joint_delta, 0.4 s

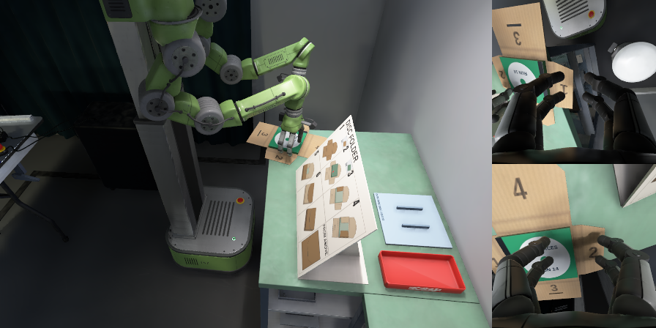R joints -22 -37 82 61 131 133 -94, 399 -67 866, -1 0 -100, -38 -92 0, 71, tips 18 -44 147, 18 44 147, -18 44 147, -18 -44 147. L joints 10 -25 59 75 127 165 -3, 400 171 865, -11 -35 -93, 28 89 -37, 29, tips 18 23 146, 18 -22 147, -18 -22 147, -18 22 147. Torso joints 716. Base. Camera 370 -1000 1677, -11 70 -70, 99 12 -4

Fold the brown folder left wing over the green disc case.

R493527448493538439491501t500499500i500500500m500500500r500500500 L464543381577559448587500t500500500i500500500m500500500r500500500 B500500500
